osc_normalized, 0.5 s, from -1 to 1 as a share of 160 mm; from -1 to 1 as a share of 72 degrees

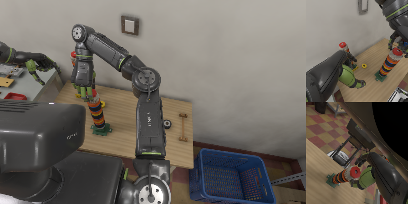R 389 66 335, -1 0 -100, -99 -11 1, 52, tips 15 13 124, 24 80 125, 6 80 125, -10 41 66, -21 39 59. L 437 260 337, -17 -47 -87, -94 35 0, 48, tips 15 -4 125, 15 -90 126, 6 -43 74, -10 -41 66, -22 -39 59. Base. Camera -17 -174 868, 61 -3 -79, 11 -99 13

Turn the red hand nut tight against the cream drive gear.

[-0.005, 0.009, -0.014, 0.000, -0.003, -0.027, 0.25, 0.001, 0.044, 0.000, 0.000, -0.047, 0.000, 0.000, -0.046, -0.001, 0.000, 0.000, 0.000, 0.000, 0.000, 0.000, -0.002, 0.002, 0.000, 0.000, 0.000, 0.000, 0.01, 0.000, 0.000, 0.000, 0.000, 0.000, 0.000, 0.000, 0.000, 0.000, 0.000, 0.000, 0.000, 0.000, 0.000, 0.000, 0.000, 0.000, 0.000]
